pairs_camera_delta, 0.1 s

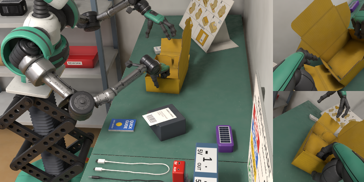R 100 -39 1808, 15 73 67, 31 -68 67, 23, tips 15 28 124, 23 66 125, 6 66 125, -10 41 64, -22 39 59. L 112 -268 1971, 18 87 46, -85 -10 52, 96, tips 15 20 119, 21 -107 124, 4 -129 109, -13 -109 121, -28 -105 102. Base. Camera 982, -8 -85 -53

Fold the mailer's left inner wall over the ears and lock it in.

R: position x=+0 y=+1 z=+0 rotation rx=-0.1 ry=+0.0 rz=+0.0 grip=+1 thumb thumb_x=+0 thumb_y=+0 thumb_z=+0 index index_x=+0 index_y=+0 index_z=+0 middle middle_x=+0 middle_y=+0 middle_z=+0 ring ring_x=+0 ring_y=-1 ring_z=+1 little little_x=+1 little_y=+0 little_z=+0 | L: position x=-2 y=-22 z=+8 rotation rx=+0.5 ry=+8.8 rz=+4.8 thumb thumb_x=+0 thumb_y=-6 thumb_z=+3 index index_x=+0 index_y=+2 index_z=+1 middle middle_x=+0 middle_y=+0 middle_z=+0 ring ring_x=+0 ring_y=-1 ring_z=-1 little little_x=+0 little_y=-2 little_z=-1 | base forward=+0 left=+0 turn_left=+0.0
